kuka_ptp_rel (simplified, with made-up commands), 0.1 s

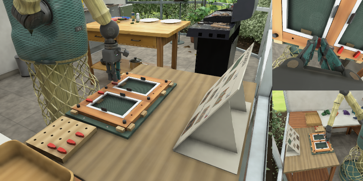R joints 141 12 10 125 -45 -24 44, 593 -205 79, -1 -1 -100, -2 -100 1, 13. Torso joints 680. Base. Camera 1162 -937 493, -46 75 -48, 87 49 -5

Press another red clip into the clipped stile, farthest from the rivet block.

PTP_REL {A1 -0.48, A2 -2.32, A3 1.60, A4 0.05, A5 0.57, A6 0.83, A7 2.42}
GRIP(0.4)
